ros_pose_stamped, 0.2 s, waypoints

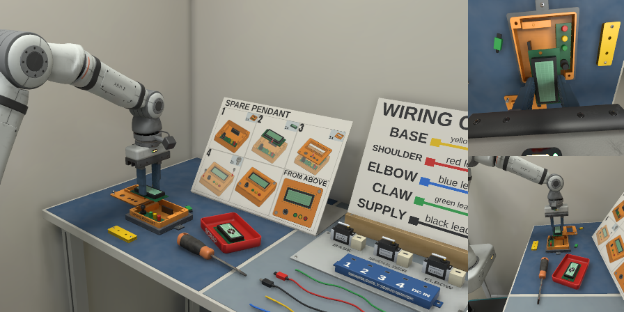R 591 35 78, 0 1 -100, -100 8 0, 35. Camera -247 -787 566, 79 52 -32, 56 -83 2
pose: {position: {x: 0.5913, y: 0.0352, z: 0.0785}, orientation: {x: -0.680, y: 0.733, z: 0.001, w: 0.002}}
gripper: {position: 0.0351}

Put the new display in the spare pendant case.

pose: {position: {x: 0.5972, y: 0.0015, z: 0.0722}, orientation: {x: -0.677, y: 0.736, z: 0.001, w: 0.002}}
gripper: {position: 0.0000}
